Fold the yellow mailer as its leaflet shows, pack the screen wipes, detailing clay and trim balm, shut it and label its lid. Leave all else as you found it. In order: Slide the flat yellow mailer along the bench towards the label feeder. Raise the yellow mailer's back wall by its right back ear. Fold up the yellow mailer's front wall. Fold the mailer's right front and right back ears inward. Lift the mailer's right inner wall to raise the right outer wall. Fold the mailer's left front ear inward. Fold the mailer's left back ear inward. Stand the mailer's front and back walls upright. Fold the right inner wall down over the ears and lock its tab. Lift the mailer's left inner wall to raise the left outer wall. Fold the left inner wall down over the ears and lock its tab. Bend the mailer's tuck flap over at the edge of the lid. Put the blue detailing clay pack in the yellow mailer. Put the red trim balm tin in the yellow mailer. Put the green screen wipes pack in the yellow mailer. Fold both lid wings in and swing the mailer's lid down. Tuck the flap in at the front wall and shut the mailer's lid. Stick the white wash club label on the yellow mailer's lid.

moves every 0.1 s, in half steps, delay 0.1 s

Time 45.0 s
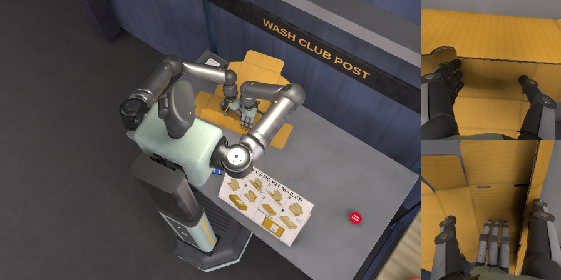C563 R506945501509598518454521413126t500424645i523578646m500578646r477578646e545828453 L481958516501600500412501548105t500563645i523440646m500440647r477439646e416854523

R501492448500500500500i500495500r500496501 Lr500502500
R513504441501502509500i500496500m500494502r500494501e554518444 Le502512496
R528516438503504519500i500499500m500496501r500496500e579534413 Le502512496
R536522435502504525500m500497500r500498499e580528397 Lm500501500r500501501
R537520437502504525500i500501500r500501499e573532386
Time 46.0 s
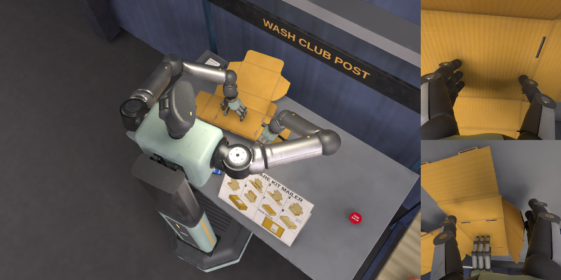C563 R527950471481595525440509420126t500424645i523574646m500573647r477574647e574839402 L481958516501600500412501548105t500563645i523440647m500440647r477441647e415854523

R530502530499512498500 Lt500492501
R518502548499514498500 Li500502500
R511506555500514500500
R508508558500512500500r500497501 Lt500492502
R506506556
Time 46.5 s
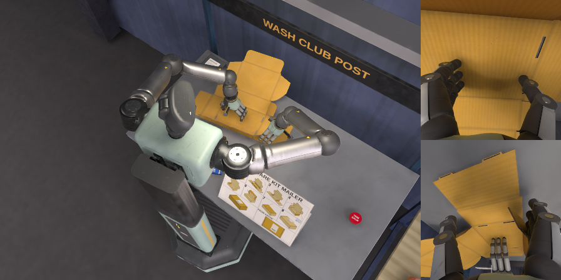C563 R533951483484595526432508427126t500424645i523574646m500574647r477576646e572840409 L481958516501600500412501548105t500562644i523440646m500440646r477440647e415854523

R495504547499486498500r500497501 Lr500500501
R480504538500462500500r500496501
R471506529503450508500r500495502 Lt500491502
R470510520504450517500e486502536 Lm500501500
R468510517502466513500
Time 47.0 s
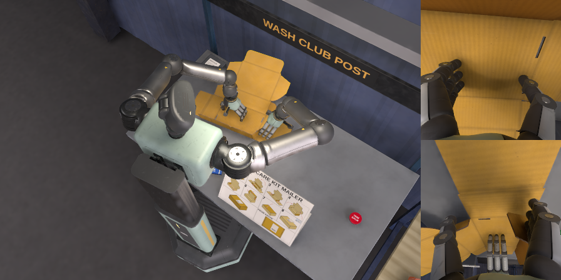C563 R528953492470593520459506409126t500424645i523574646m500574647r477574647e568841420 L481958516501600501412501548105t500562645i523440646m500440646r477440647e415854523

R462508519499488503500
R452506518497500495500 Lr500499500
R445506518495502489500 Lt500491502i500503501
R440506519494500485500t500501500
R440506521496500483500 Lm500501501
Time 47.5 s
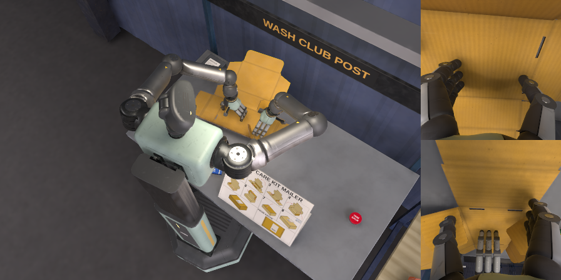C563 R516954496474595515464505407126t500423645i523574646m500574647r477572647e563842432 L481958516501600500412501548105t500562645i523440646m500440646r477440646e415854523

R449504520494502485500r500499500
R460502515495502489500t500501500r500501499
R475496512r500502499 Lt500491502
R491488504500500500500r500503499
R503462498502500506500r500503499 Lt500491502
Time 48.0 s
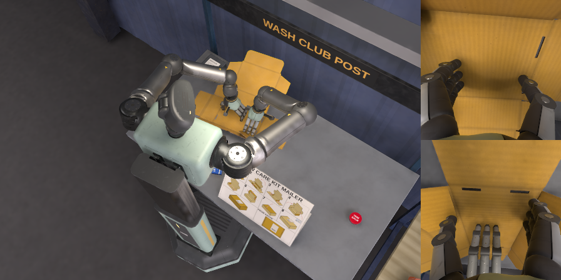C563 R507954500481597513464505407126t500425645i523574646m500574647r477572647e557842440 L481958516501600500412501548105t500562645i523440646m500440647r477440646e416854523

R511432495504500509500r500503499e529460468 Lm500502501
R520408491505500514500t500499500r500503499e539448450 Lr500500501
R527398487504500517500e541448436
R522422490503500512500r500501500
R508472494502498506500r500499500
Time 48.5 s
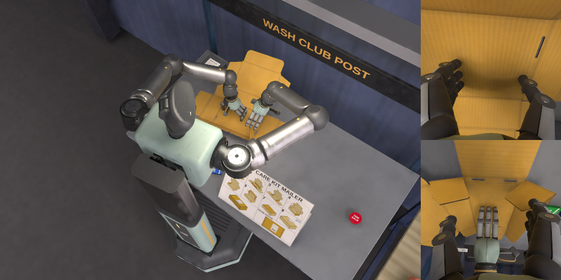C563 R512932497471594517463505407126t500424645i523574646m500574647r477575646e566831427 L481958516501600500412501548104t500562645i523440647m500440647r477440647e415855523

R501496502
hold
Lm500502500
hold
Lt500491501r500501500
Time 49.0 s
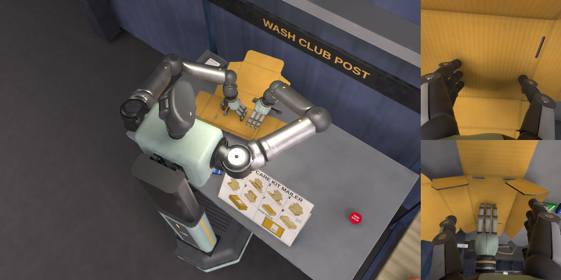C563 R512931497470594517464505407126t500424645i523574646m500574647r477573646e566831427 L481958516501600500412501548104t500562645i523440647m500440647r477440647e415855523

R501502502
hold
R500500500 Lt500490501
hold
R500500500
R504498495498508501500t500502500i500497500m500498500r500497500 Lt500490502m500502501
R514494474492530510500t500506500i500493500m500494500r500493500 Li500504501
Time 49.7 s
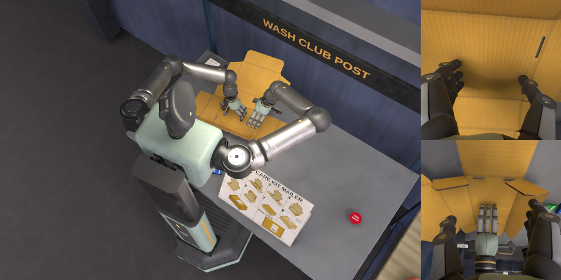C563 R512931497470594517463505407126t500424645i523574646m500574647r477573646e567831426 L481958516501600500412501548104t500562644i523440646m500440646r477440646e415855523

R526490456487548521500t500509500i500491500m500491500r500491500 Lr500501500
R535488452485554524500t500511500i500490500m500490500r500490500
R540492456484556526500t500510500i500490500m500489500r500489500
R542498462481556525500t500508500i500489500m500489500r500489500e516512427
R545504467479554526500t500507500i500488500m500489500r500488500e511506437
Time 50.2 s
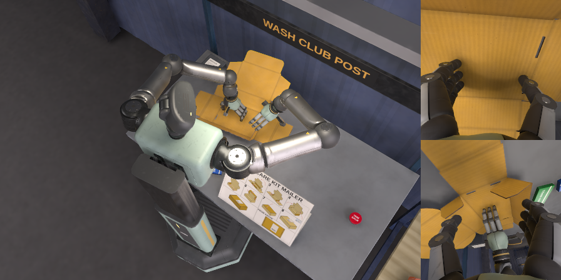C563 R521929486461589522427484434105t500437646i523560647m500560647r477559647e574835405 L481958516501600500412501548104t500562645i523440646m500440646r477440646e415854523

R551510475479552526500t500506499i500488500m500489500r500488500 Lr500501501
R555516477477552527500t500506499i500488500m500489500r500488500
R559518484477552527500t500507499i500488500m500489500r500488500
R560524486477550527500t500508500i500490500m500489500r500495500
R558530490475548527500t500510500i500495500m500496500r500495500
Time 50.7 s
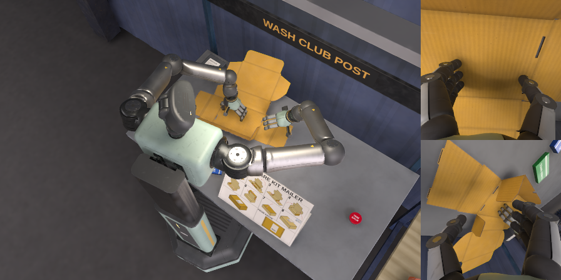C563 R536933480450582527413453483081t500446645i523543647m500544647r477542647e575839393 L481958516501600500412501548104t500562645i523440647m500440647r477440647e415854523

R556538494473548528500t500510500i500497500m500496500r500497500 Lm500502501
R553550496471548529500t500511500i500498500 Li500504502
R545556496475544527500t500503500i500496500m500496500r500497500
R534558496483528518500t500499500i500499500m500499500r500499500
R519554497493512507500t500501500m500499500
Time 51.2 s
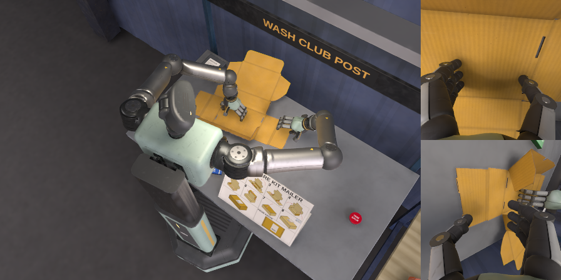C563 R550945478441575531432434531064t500456645i523538647m500538647r477538647e573847395 L481958516501600500412501548104t500562645i523440647m500440647r477440647e415854523

R506544498497504502500t500501500
R495530503501500502500t500512499i500495499m500494499r500494499
R487518506t500501500i500501500m500500499r500499500 Li500503500m500502500
R478510510t500502500i500501500m500501500r500501500 Lt500489502
R465504519 Lt500489503
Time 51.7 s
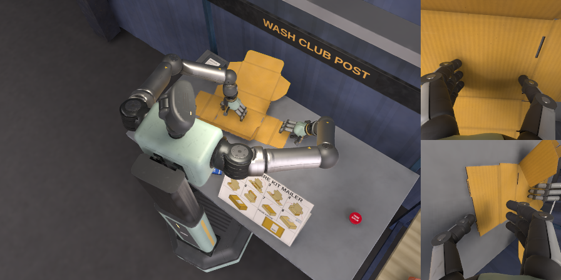C563 R550954478440574531435432534055t500463645i523536646m500536646r477536646e572852398 L481958516501600500412501548104t500562645i523440647m500440647r477440647e415854523

R459500521499500498500t500497500r500502500e500500514 Lr500501500
R465496516499500498500t500497501
R472494512499498498500
R476492511498498497500t500504501 Lt500488502
R476490511497498495500t500507501 Lr500499500
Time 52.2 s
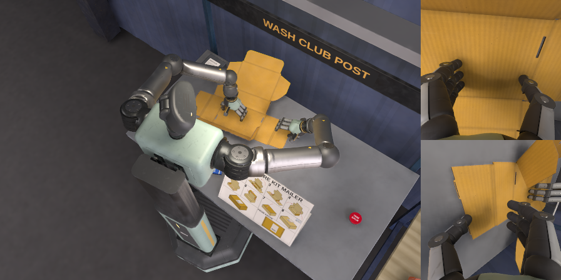C563 R546952480445578530431437536067t500453645i523538647m500538647r477538646e573849399 L481958516501600500412501548104t500563645i523441647m500441646r477441646e415854523

R478486510494498492500t500511501 Li500502501m500500501
R476480511494498487500t500514501 Li500502501
R471478515493498486500t500517500 Lt500488501
R467478515490498482500t500520500
R462478519489498481500t500522499 Lt500489501
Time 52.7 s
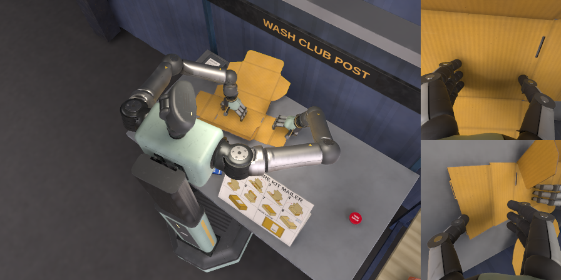C563 R543949482457587523423451541071t500449645i523538647m500538647r477538646e573845402 L481958516501600500412501548104t500562645i523440647m500440647r477440646e415854523

R459480521489498481500t500524499
R452482522488498479500t500526498
R449486525488498479500t500528497
R449492525489498481500t500530497 Lt500490502r500500501
R463494517493498490500t500532496
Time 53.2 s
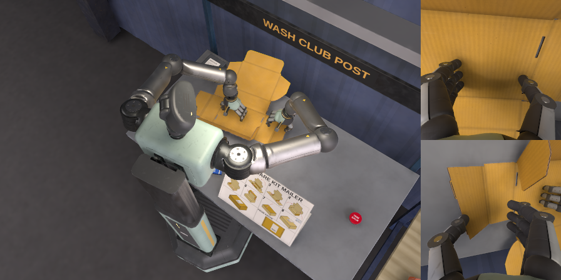C563 R537943485481597511414478546070t500451645i523538647m500538647r477538646e570840417 L481958516501600500412501548104t500562645i523440647m500440647r477440646e415854523

R512486492506498513500t500532496
R554488469517498532500t500529495e530496398
R576512459522500543500t500512498e525510391 Lm500502500r500501500
R570534465522500543500t500489502
R543560478520500537500t500481504 Lr500502500
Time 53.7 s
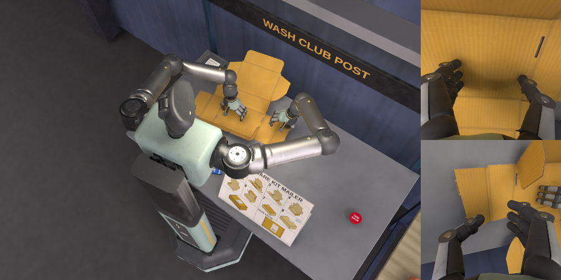C563 R546942481464591519419459543040t500480641i523538647m500538647r477538646e574842400 L481958516501600500412501548104t500561645i523440647m500439647r477439647e415854523

R516566492516500528500t500482503 Lt500491501
R503540498
R500512500502500503500
Rt500497500 Lt500491502
hold
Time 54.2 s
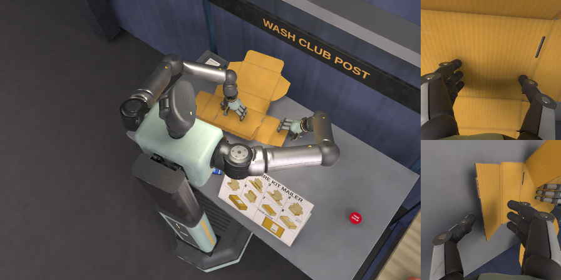C563 R550953478449582526427443538059t500462645i523538647m500538647r477538646e573848398 L481958516501600500412501548104t500562645i523440647m500440646r477440646e415854523

hold
hold
R497498502
hold
Lr500501501
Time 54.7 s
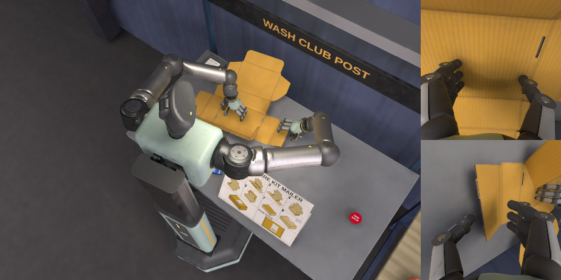C563 R550952478449582526427443538060t500461645i523538647m500538647r477538646e573848398 L481958516501600500412501548104t500562645i523440647m500440646r477440646e415854523

Li500502501
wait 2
R482504510
R460508522 Li500501501m500501501
R449502527
R447490529
R452480525501500502500
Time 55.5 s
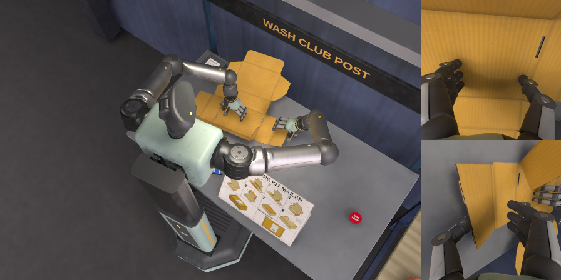C563 R542953483449582526427443538060t500460645i523538647m500538647r477538646e572850402 L481958516501600500412501548104t500562645i523440647m500440647r477440647e415854523

R460472520502502503500 Li500501500
R463462517504500507500e503486501
R465454519504500509500 Lt500492501m500501500
R464450522505500511500
R460452522505500511500t500503500
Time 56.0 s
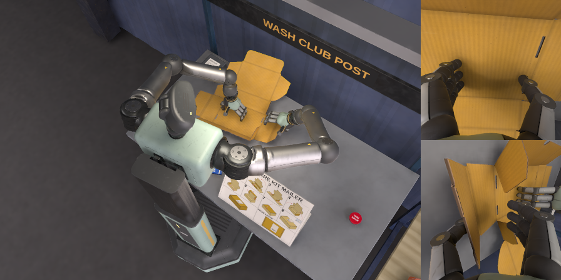C563 R531943488445579529431438537063t500457645i523538647m500538647r477538646e573847401 L481958516501600500412501548104t500562645i523440647m500440647r477440647e415854523

R456458525506500513500t500504500 Lt500492502r500501500
R453464527506498513500t500505500
R452472525508498512500
R450478526508500512500
R452488525506500513500t500501501
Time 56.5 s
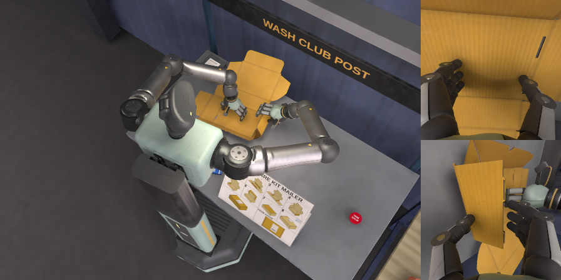C563 R520932494438571533437430533058t500462644i523538647m500538647r477538646e573848402 L481958516501600500412501548104t500562645i523441646m500440647r477440646e415854523

R455494523506500513500 Li500500501
R482500510502500506500t500499501
R516502492499500498500
R545510477497500492500t500499500
R559520470496500491500t500498500
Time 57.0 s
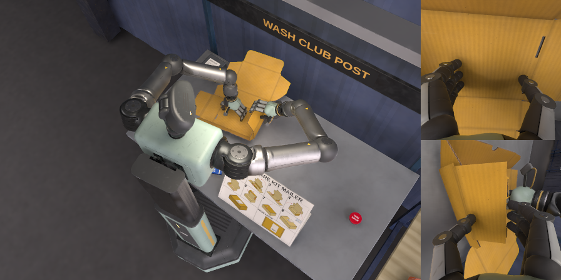C563 R517931496435568534440427532058t500462645i523538647m500538647r477538646e572849402 L481958516501600500412501548104t500562645i523440647m500440646r477440646e416854523

R545518477496500493500e503486491
R516506492t500498500
hold
Li500499500
Ri500499500m500499500r500499500
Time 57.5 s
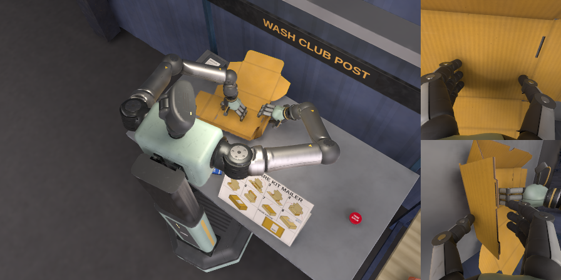C563 R524934492438571533437430533060t500460645i523538647m500538647r477538646e573847400 L481958516501600500412501548104t500562645i523440647m500440647r477440646e416854523

R490500475i500496500m500496500r500496500 Lt500492501
R477498441i500492500m500492500r500492500
R466496410i500490500m500489500r500490500 Lm500500501r500501501
R459494393i500488500m500488500r500488500
R462494408508490487500t500501500i500496500m500496500r500496500
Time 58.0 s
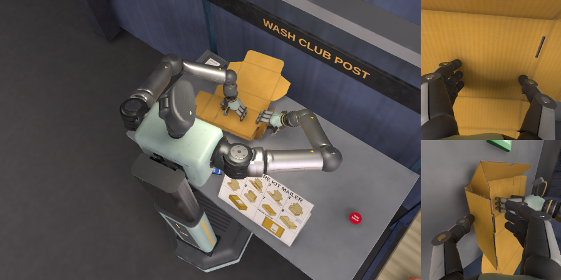C563 R519933477438571533437430533052t500460645i523530647m500530647r477531647e574845384 L481958516501600500412501548104t500562645i523440647m500440647r477440646e415854523

R471494435521474471500t500513498i500497499m500497499r500497499
R470496455526464460500t500526494i500492497m500492497r500492497
R464498461529462457500t500501500i500500501m500499500r500500501
R456500474526460456500t500497501i500498501m500497501r500498501 Lt500493501
R450502490522460458500t500494502i500499501m500499501r500499501e506500534 Lm500501500r500502500
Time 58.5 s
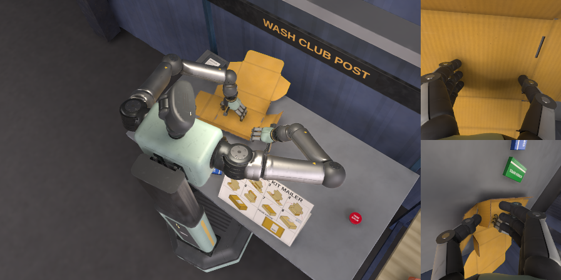C563 R510933460454582534413451499032t500473643i523523646m500523646r477523646e574843375 L481958516501600500412501548104t500561645i523440647m500440647r477439647e415854523

R447502507520458458500t500502501i500497500r500497500e508508565 Lt500494502
R446502517519456456500r500497500e505516586
R447504521516456456500t500505500
R450504522514456457500t500505500 Lt500493502
R451508524511456456500t500505500
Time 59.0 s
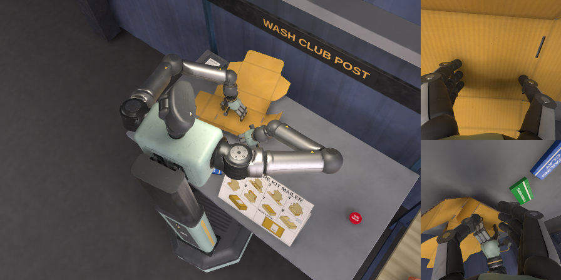C563 R496934463475590535411493456031t500472645i523521646m500521646r477521646e573847400 L481958516501600500412501548104t500562645i523441647m500440646r477440646e416854523

R454512524509456456500t500502500i500499500r500499500
R459518528507456457500t500513496i500493498m500493498r500493498
R465524531504456456500t500502500i500499500m500500501r500501500e423502654
R474538532501462463500t500505499i500498500m500498500r500498500e420504624
R482552538501470470500t500497502i500503501m500503501r500503501e436520580
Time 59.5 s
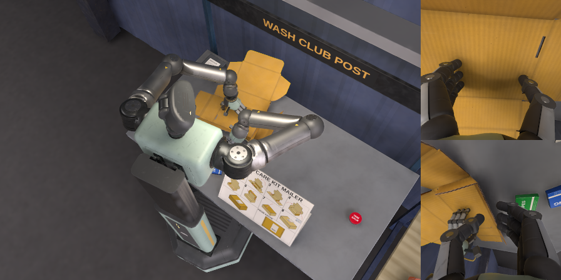C563 R485939470498593536442528424021t500480644i523518646m500519646r477518646e556849440 L481958516501600500412501548104t500562645i523440647m500440646r477440646e416854523

R493558536499482481500
R500554532 Li500499500r500502501
R502536521
Rr500501500 Lm500500501
hold
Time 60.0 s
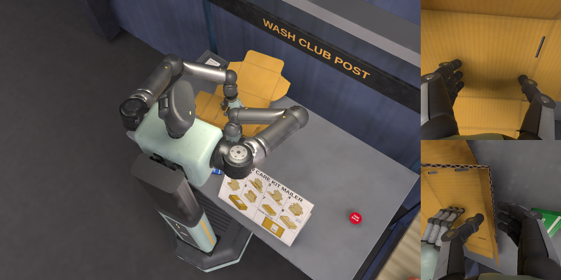C563 R484951478505593536454534418025t500478645i523520646m500521646r477520646e550856444 L481958516501600500412501548104t500562645i523440646m500440646r477440646e416854523

Li500498501
Rt500501500r500499500 Lt500494501r500501501
Rt500505500i500496500m500496500r500496500 Lt500498501i500494500m500496500r500497501
Rt500506500m500495500r500495500 Lt500504501i500490500m500491500r500493501
Rt500506500i500495500r500495500 Lt500507501i500485498m500486499r500490500
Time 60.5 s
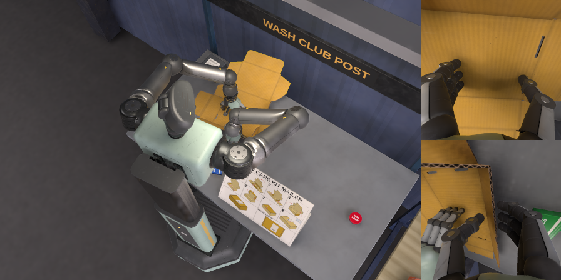C563 R484951478504593536453534418020t500481645i523518646m500518647r477518647e550856444 L481958516501600500412501548108t500562645i523435647m500437647r477440647e416854523

Rt500506500i500495500m500495500r500495500 Lt500511500i500489499m500489500r500486500
Rt500506500i500495500m500495500r500495500 Lt500508501i500495500m500494500r500487498
Rt500506500i500495500m500495500r500495500 Lt500503501i500500501r500490498
R498500501t500506500i500495500m500495500r500495500 Lt500500502r500494498
Rt500506500i500495500m500495500r500495500 Lt500499501m500501500
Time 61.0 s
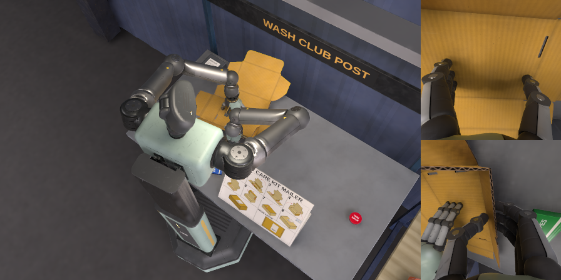C563 R485951478504593536453534418006t500488645i523512647m500512647r477512647e550856443 L482959515500600501413499548126t500570647i523424646m500425646r477425646e417854522

Rt500506500i500495500m500495500r500495500 Lt500498501i500503501
Rt500501500i500495500m500495500r500500499 Lr500499500
Rt500503499i500497500m500499500r500498499 Lt500499501
Rt500515492i500494497m500493496r500491496 Li500504501r500501500
Rt500526485i500489494m500487494r500485494 Lt500501500m500502501r500502500
Rt500531479i500485492m500483491r500482492 Li500504501m500502501r500502500
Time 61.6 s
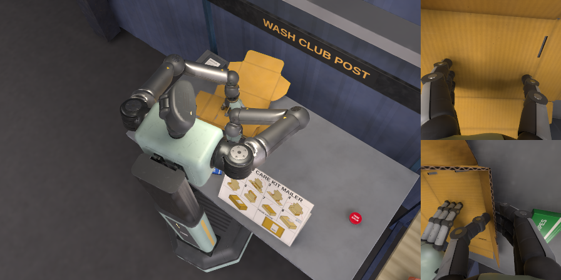C563 R485951478504593536453534418000t500492645i523507646m500508647r477510647e550856444 L482959515499600501413499548126t500570647i523425646m500425646r477423646e418854522

Rm500484492 L486500500t500502499m500502501r500503500
Rt500529481r500482492 L483470500t500502499i500504502m500502501r500503501
R498498497 L487434499497506495500t500503499
R500498493 L490408500497516492500t500504498i500499500m500501500
R503500486 L483408497499532488500m500499500
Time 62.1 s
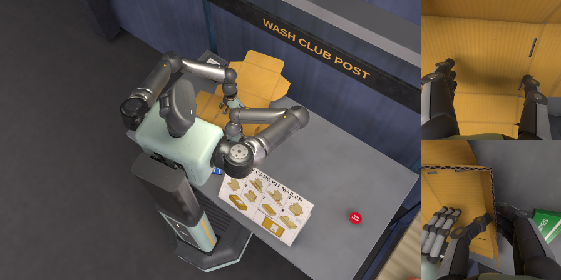C563 R485951479504593536453534418000t500493644i523506646m500508646r477509646e551856443 L480949516501600500414501551126t500572646i523428647m500427647r477426646e411848526

R503500483 L472426497503548486500e437448525
R504500485 L457454500503556483500t500502499e421464522
R505500489 L441482499503556483500e407482517
R500502493 L433502497506556484500t500501500i500499500
L432508495508556483500
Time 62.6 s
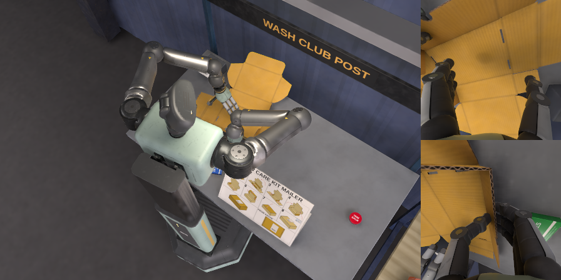C563 R486951475504593536453534418000t500493644i523506646m500508646r477509646e552856441 L469936515515599499448509585126t500575645i523427647m500426647r477426646e388839531

R499502498 L433508494509556482500
R499502498 L435506493512556482500
R499502498500500500500 L441504487513556484500
L440502483515556483500
L441504484517554482500
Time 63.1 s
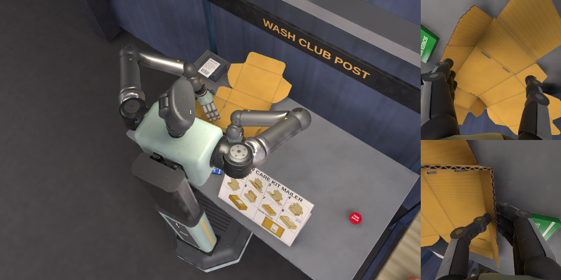C563 R486951475504593536454534418000t500493644i523506646m500508646r477509646e552856441 L452937513530595497500503600126t500576645i523426647m500426647r477426646e360840528

L441508484519554482500e410498467
L448524491518548483500
L456544503517540486500
L465556512510526491500
L472556516505512497500
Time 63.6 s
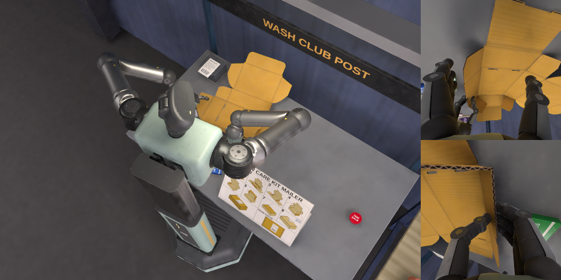C563 R486952475504593536454534418000t500493644i523506646m500508646r477509646e552856441 L438945511543590496541484590126t500576645i523426647m500426647r477426646e341843519

L483538511
L495512503
Rt500528482i500485492m500483491
L502498499
hold
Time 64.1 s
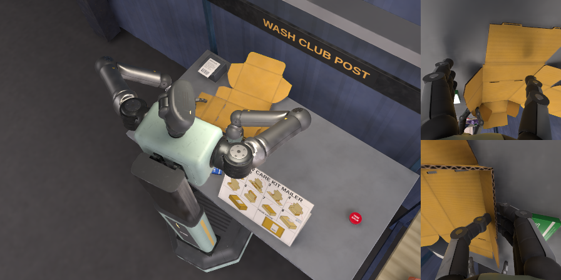C563 R486952475504593536454534418000t500493644i523506646m500508646r477509646e552856441 L435951514543590496543483589126t500576645i523426647m500426647r477426646e341845518

L512498507
L525494522
L537492533496502501500
L541494535491502504500
L554496534489502505500
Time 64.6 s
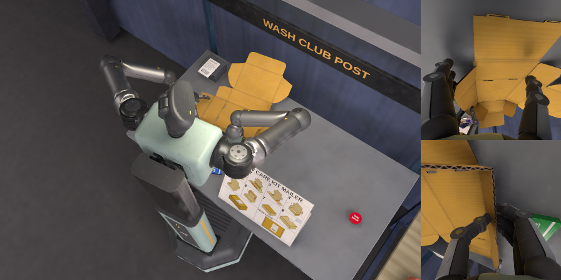C563 R486952475504593537454534418000t500493644i523507646m500508646r477509646e552856441 L442950520542590492544487589126t500576645i523426647m500426647r477423645e348845522

L571496530490502507500e588500534
L581498516493502504500r500504502e591500531
L579498495
L570502475r500504502
L562506460r500505502
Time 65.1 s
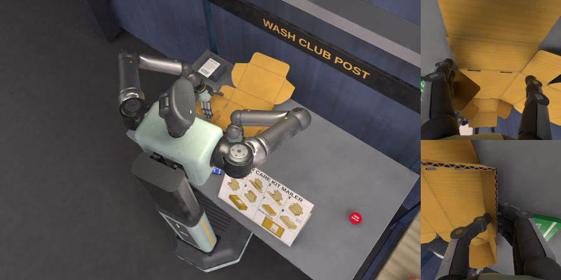C563 R486952476505593536453534418000t500493644i523507646m500508646r477508646e552856441 L461950522539591486547493588126t500576645i523426647m500426647r477425646e368846529

L523502480
L472494519
L433490543
L414492548
L427504559484500494500r500498499
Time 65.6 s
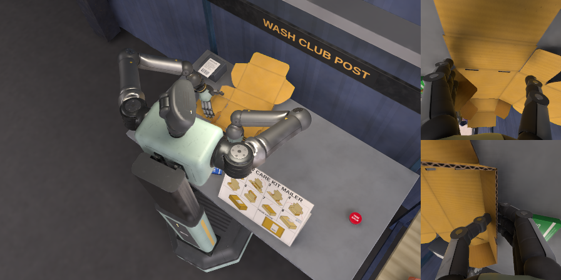C563 R486952475505593536453534418000t500493644i523507646m500508646r477508646e552856441 L453950527540591487546493588126t500576645i523426647m500426647r477429648e361845527

L452516571460502484500e487526492
L478522571452502475500r500498499
Rt500527483i500484492 L501528559455498470500
L525526536465494473500
L544514501482496483500
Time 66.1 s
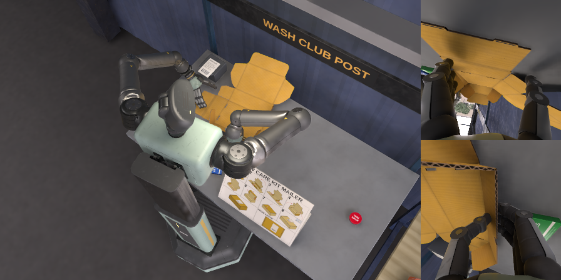C563 R486952475504593536453534418000t500493644i523507646m500508646r477508646e552856441 L449956543557569456547517587126t500576645i523426647m500426647r477427647e368856526

L553496471498498494500
L535480452513500505500
L519470442526502516500
L521468435533504524500
L529476439531506525500
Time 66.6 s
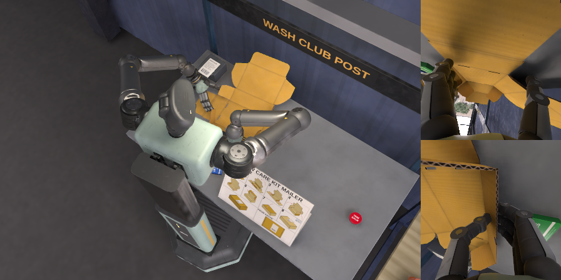C563 R486952475505593536453534418000t500493644i523507646m500508646r477508646e552856441 L458951531552579466546507588126t500577644i523426647m500426647r477426647e364853526

L520486465518504517500t500498501
hold
Lt500498501r500499500
hold
hold
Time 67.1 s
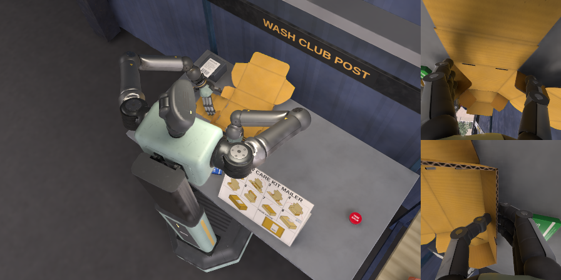C563 R486952475505593536453534418000t500493644i523507646m500508646r477508646e552856441 L460950527545585472547504588126t500575645i523426647m500426647r477426647e366851527

Lt500499500
L507500493506504501500
L520508484517512510500
L534514475524520518500r500501500
L540514470526522521500
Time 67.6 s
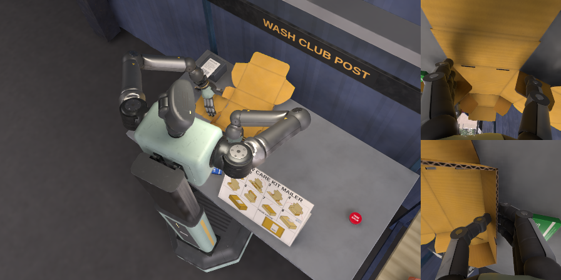C563 R486952475505593536453534418000t500493644i523508646m500508646r477508646e552856441 L464952525537590478554498584126t500575645i523426647m500426647r477426647e373850529

L543514466525518522500
L544510461520510518500t500499500
L542506459512504514500e583498497
L537504465508502512500
L528498477506500508500
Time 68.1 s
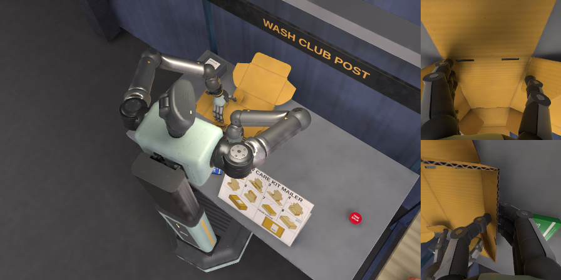C563 R486952475505593536453534419000t500493644i523508646m500508646r477508646e552856441 L474955517521597490562495578126t500575645i523426647m500426647r477427647e394849529

L513490487501500502500t500501501
L501472497498500497500r500499500
R499500498 L491442504494500492500t500501500
L484414508492500488500
L476398514489500488500
